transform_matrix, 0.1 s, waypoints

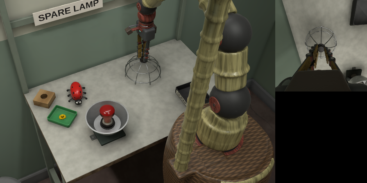R 594 17 128, 0 0 -100, -100 0 0, 24. Camera -504 625 1241, 60 -32 -74, -43 -90 4
matrix: -0.001 -1.000 -0.002 0.594 -1.000 0.001 0.000 0.017 0.000 0.002 -1.000 0.128; gripper: 0.024

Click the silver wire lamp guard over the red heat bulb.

matrix: -0.007 -1.000 0.000 0.580 -1.000 0.007 0.002 0.035 -0.002 0.000 -1.000 0.168; gripper: 0.014
